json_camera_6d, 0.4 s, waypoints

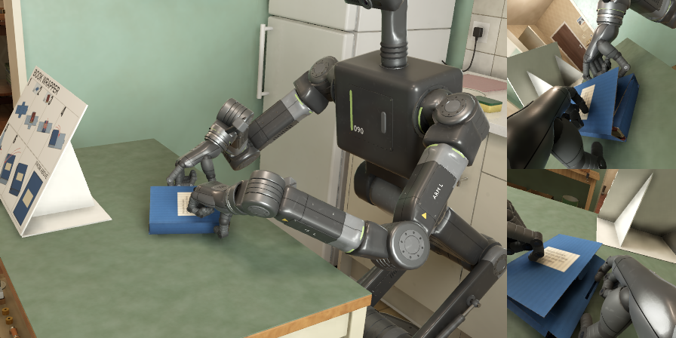R -141 67 1401, -2 100 0, -94 -2 -33, 36, tips 13 12 110, 15 83 112, 7 44 74, -10 40 66, -22 39 60. L -100 111 1284, -35 71 61, 60 67 -44, 32, tips 16 -14 109, 16 -79 109, 7 -43 75, -10 -40 66, -21 -39 60. Base. Camera 589, 5 -93 -35
{"right": {"position": [-0.141, 0.067, 1.401], "rotation": [0.332, 0.006, -0.943, -0.943, -0.018, -0.332], "gripper": 0.036, "thumb": [0.013, 0.012, 0.110], "index": [0.015, 0.083, 0.112], "middle": [0.007, 0.044, 0.074], "ring": [-0.010, 0.040, 0.066], "little": [-0.022, 0.039, 0.060]}, "left": {"position": [-0.100, 0.111, 1.284], "rotation": [0.724, -0.211, 0.657, 0.596, 0.671, -0.442], "gripper": 0.032, "thumb": [0.016, -0.014, 0.109], "index": [0.016, -0.079, 0.109], "middle": [0.007, -0.043, 0.075], "ring": [-0.010, -0.040, 0.066], "little": [-0.021, -0.039, 0.060]}, "base": [0.000, 0.000, 0.000]}

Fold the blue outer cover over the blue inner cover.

{"right": {"position": [-0.141, 0.059, 1.400], "rotation": [0.351, 0.009, -0.936, -0.929, -0.119, -0.349], "gripper": 0.030, "thumb": [0.016, 0.017, 0.110], "index": [0.014, 0.076, 0.113], "middle": [0.007, 0.044, 0.073], "ring": [-0.010, 0.040, 0.065], "little": [-0.021, 0.039, 0.059]}, "left": {"position": [-0.101, 0.113, 1.284], "rotation": [0.722, -0.211, 0.659, 0.600, 0.666, -0.444], "gripper": 0.032, "thumb": [0.016, -0.014, 0.109], "index": [0.015, -0.079, 0.111], "middle": [0.007, -0.043, 0.074], "ring": [-0.010, -0.040, 0.066], "little": [-0.021, -0.039, 0.059]}, "base": [0.000, 0.000, 0.000]}
